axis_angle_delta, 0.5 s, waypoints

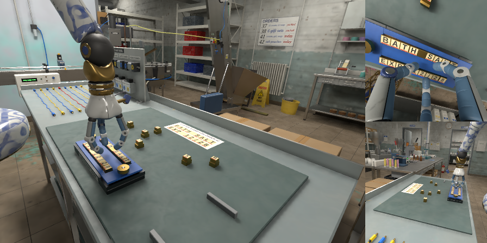R 387 -218 80, 0 0 -100, -11 -99 0, 34, tips 0 -25 147, 22 12 146, -21 13 146. Base. Camera 223 -724 346, 61 71 -35, 76 -64 4

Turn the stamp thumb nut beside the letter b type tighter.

position: 0.2 -9.7 -0.9; rotation: -0.08 -0.03 1.00 8.3; gripper: 3.5; thumb: 0.0 0.0 0.0; index: 0.0 0.0 0.0; middle: -0.1 0.0 0.0
base: 0.0 0.0 0.0
